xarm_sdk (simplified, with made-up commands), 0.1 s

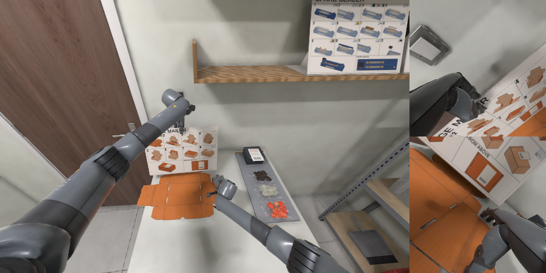R 603 1 805, 0 0 -100, 97 25 0, 96, tips 17 -32 110, 31 125 111, 6 126 112, -20 126 108. L 752 232 1128, -20 -2 -98, -96 -21 20, 0, tips 17 -38 123, 24 -51 125, 6 -52 124, -13 -51 121. Base. Head 8 38. Camera 137 13 1586, 78 11 -62, 14 -99 0
right.set_servo_cartesian([603.4, 0.7, 805.0, -179.8, -0.1, 104.5])
right.set_gripper_position(850)
right.move_thumb(16.9, -32.1, 109.7)
right.move_index(31.2, 124.8, 110.8)
right.move_middle(5.6, 126.2, 111.9)
right.move_ring(-20.0, 125.8, 108.3)
left.set_servo_cartesian([751.7, 232.1, 1127.9, 168.3, 1.1, -78.0])
left.set_gripper_position(0)
left.move_thumb(17.0, -38.2, 123.3)
left.move_index(23.8, -51.4, 125.2)
left.move_middle(5.6, -51.8, 124.5)
left.move_ring(-12.9, -51.0, 121.1)
base.move(0.0, 0.0, 0.0)
head.move(8.0, 38.0)

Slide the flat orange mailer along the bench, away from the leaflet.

right.set_servo_cartesian([603.2, 0.5, 805.4, -179.8, -0.2, 104.5])
right.move_thumb(17.0, -31.8, 109.0)
right.move_index(31.1, 124.5, 111.1)
right.move_middle(5.6, 126.4, 111.8)
right.move_ring(-20.3, 126.3, 107.9)
left.set_servo_cartesian([751.2, 231.8, 1129.2, 168.3, 1.2, -78.0])
left.move_thumb(22.3, -71.3, 106.2)
left.move_index(21.8, -31.1, 115.1)
left.move_middle(5.6, -46.7, 122.3)
left.move_ring(-12.9, -46.2, 119.2)
